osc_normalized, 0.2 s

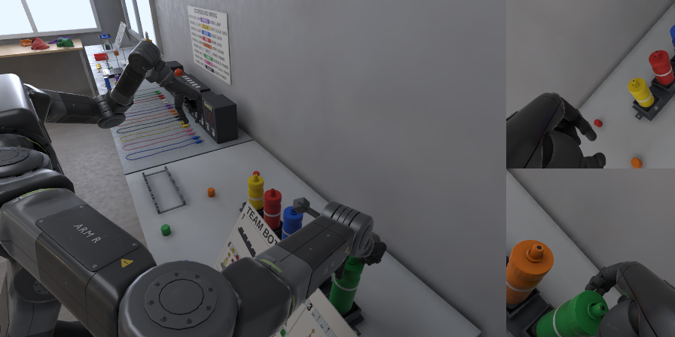R 500 -484 198, -1 0 -100, 100 10 -1, 61, tips 15 9 124, 23 85 126, 6 85 125, -10 41 66, -21 39 60. L 452 117 351, 0 0 -100, -91 42 0, 8, tips 15 -30 125, 15 -63 126, 6 -43 75, -10 -40 66, -22 -39 59. Base. Camera 82 -684 732, 51 66 -56, 79 -62 -1

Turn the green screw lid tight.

[0.000, -0.003, -0.001, -0.001, -0.002, 0.386, -0.26, 0.000, 0.000, 0.000, 0.000, 0.000, 0.000, 0.000, 0.000, 0.000, 0.000, 0.000, 0.000, 0.000, 0.000, 0.000, 0.000, 0.000, 0.000, 0.000, 0.000, 0.000, 0.83, 0.000, 0.000, 0.000, 0.000, 0.000, 0.000, 0.000, 0.000, 0.000, 0.000, 0.000, 0.000, 0.000, 0.000, 0.000, 0.000, 0.000, 0.000]
